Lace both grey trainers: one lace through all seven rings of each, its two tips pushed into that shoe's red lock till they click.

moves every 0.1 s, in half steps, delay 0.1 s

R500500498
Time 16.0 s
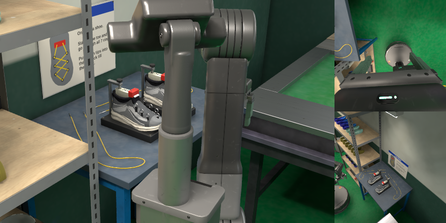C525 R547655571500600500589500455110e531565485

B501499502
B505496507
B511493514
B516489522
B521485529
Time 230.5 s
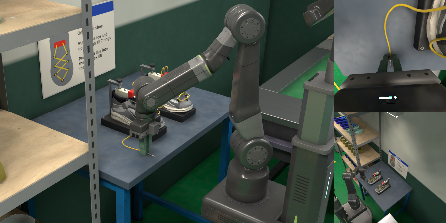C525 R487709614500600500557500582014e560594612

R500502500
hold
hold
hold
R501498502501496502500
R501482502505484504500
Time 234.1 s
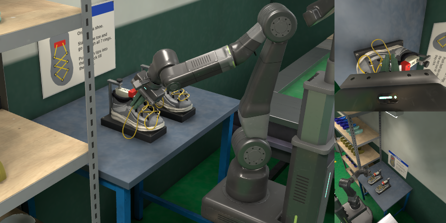C525 R475680644453582533433442547004e585594616

R500500500500500500508
hold
hold
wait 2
R503498500
R509486496
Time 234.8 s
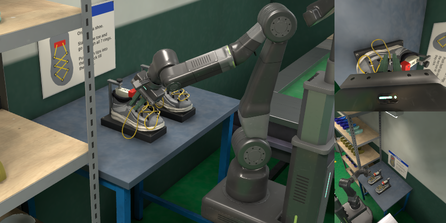C525 R475680644453582533433442547012e585594616

R517478493506504501500
R522482504518510502500
R522496517526516501500
R515506524526516501500
R506514525521514502500
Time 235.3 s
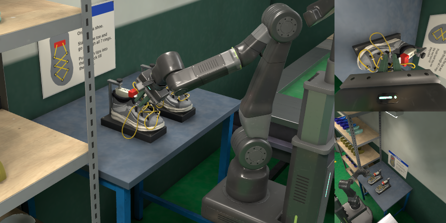C525 R480677646455576548437436544012e588594617

R496520522
R492520516503502500500
R494510509
R500504503
hold
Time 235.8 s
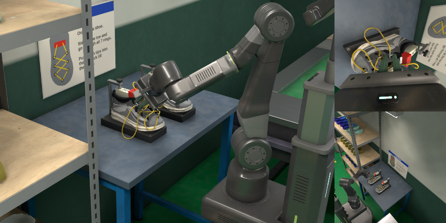C525 R479681650457572555440432542012e582593616

hold
R500500500500500500488
hold
hold
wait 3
R502500503
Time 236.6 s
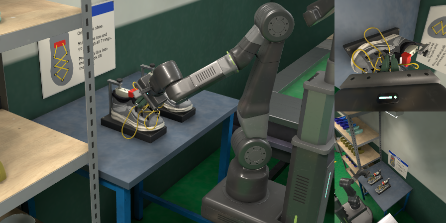C525 R479681650457572555440432542004e582593616

R513494511
R519484516497502502500
R519466509491506504500
R510448497485510506500
R492430486483512507500
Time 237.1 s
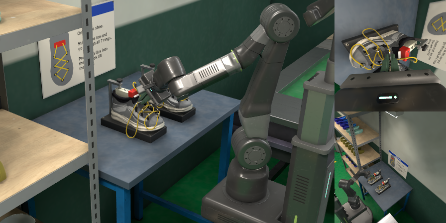C525 R482677652457573554442432545004e588594616

R476414480482514506500
R465396475479514505500
R460384475477516506500
R458378471477518509500
R456378470477518509500
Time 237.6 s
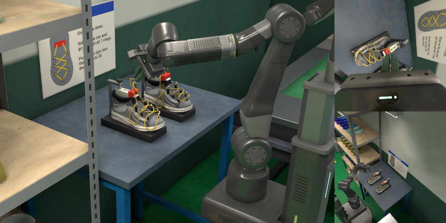C525 R476652647459580545453440564004e590594617

R458378471476516507500
R456380472476516507500
R460388475479516508500
R465402478483514507500
R474428484486510505500
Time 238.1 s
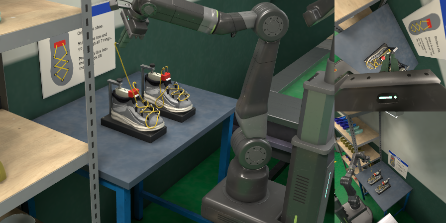C525 R464620639460585533468453583004e576593615

R482460488488510504500
R491496494491512501500
R498530497490518500500
R502566499486526498500
R502594499483534497500
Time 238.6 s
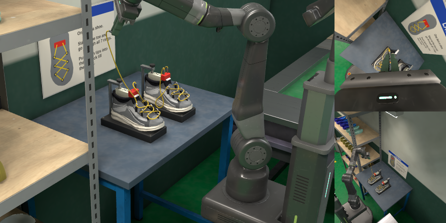C525 R460613635462588528480462590004e568594614

R502616496479542495500
R503630493477546495500
R501636494475548493500
R501636494474548494500
R503634493474548494500
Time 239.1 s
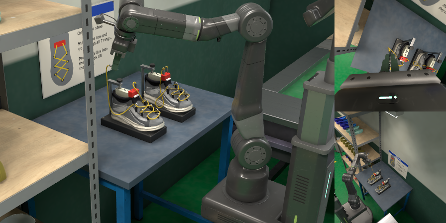C525 R460645634476594523516481597004e565594614

R507630490477546495500
R518624480480540492500
R530614474483532493500
R546598468485520493500
R557584460488512494500
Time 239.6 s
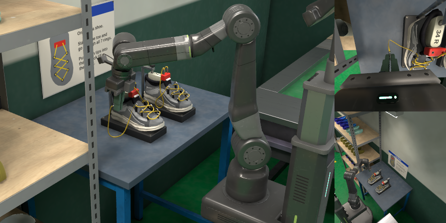C525 R463680630489599510552497585004e557595614

R565574454491506491500
R570568453493502490500
R570564453494500492500
R566560455494500492500
R557546462495500493500
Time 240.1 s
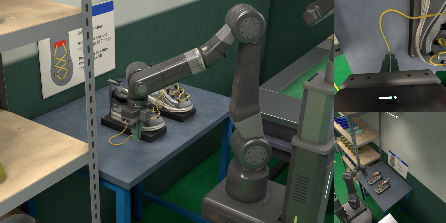C525 R480701618497600503557500582004e561594613

R545532470
R535518477
R527508483499500498500
R514502492
hold
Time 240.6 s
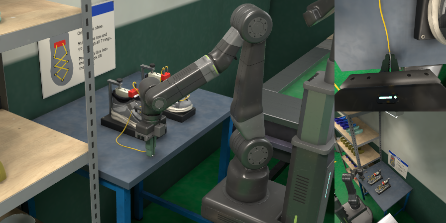C525 R492709610500600501557500582004e565594612

hold
R500500500498500501510
hold
hold
hold
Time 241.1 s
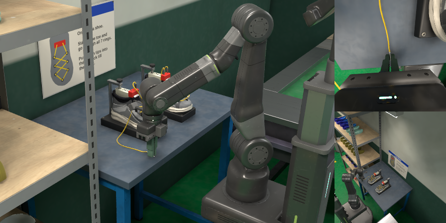C525 R492709610500600500557500582004e566594612

hold
hold
R500500503
R490500510
R480500514
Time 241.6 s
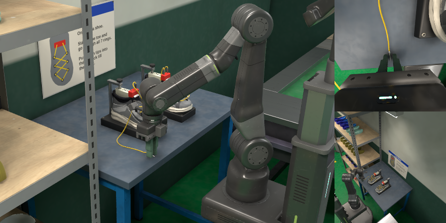C525 R492709610500600500557500582014e565594612

R479502515
R485504513
R493502507
R497502502
R498502501
